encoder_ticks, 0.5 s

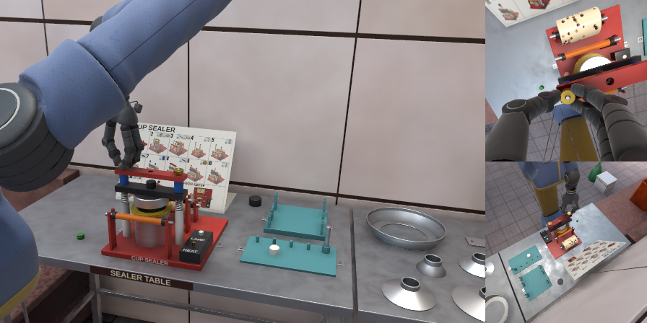R joints 132 30 -124 127 -61 21 -68, 600 -120 259, 0 0 -100, -35 -94 0, 14, tips 0 -19 176, 15 17 178, -15 18 178. Torso joints 612. Base. Camera -452 -700 659, 93 20 -32, 22 -97 4
3544,2393,639,3495,1356,2292,1279,14,0,-19,176,15,17,178,-15,18,178,612,0,0,2048

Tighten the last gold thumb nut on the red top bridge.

3522,2407,668,3492,1326,2288,1884,0,0,-5,171,15,9,175,-15,7,174,612,0,0,2048
